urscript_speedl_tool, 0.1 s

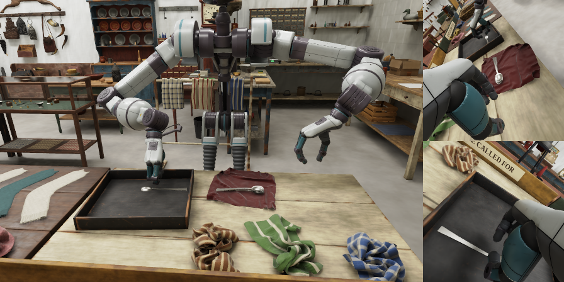R -224 556 1001, 0 100 -2, -7 -2 -100, 11, tips 24 36 134, 27 80 136, 9 55 93. L 370 448 972, 0 100 -1, 100 0 3, 41, tips 21 -27 153, 29 -89 155, 6 -88 155. Base. Camera 1402, -1 36 93, 100 2 0

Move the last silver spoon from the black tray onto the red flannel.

speedl(in_tool([0.000, 0.000, 0.000, 0.00, 0.00, 0.00]), a=5) # right
rq_move(232) # right
set_thumb([0.000, 0.000, 0.000]) # right
set_index([0.000, 0.000, 0.000]) # right
set_middle([0.000, 0.000, 0.000]) # right
speedl(in_tool([0.000, 0.000, 0.000, 0.00, 0.00, 0.00]), a=5) # left
rq_move(168) # left
set_thumb([0.000, 0.000, 0.000]) # left
set_index([0.000, 0.000, 0.000]) # left
set_middle([0.000, 0.000, 0.000]) # left
set_base([0.000, 0.000, 0.00])
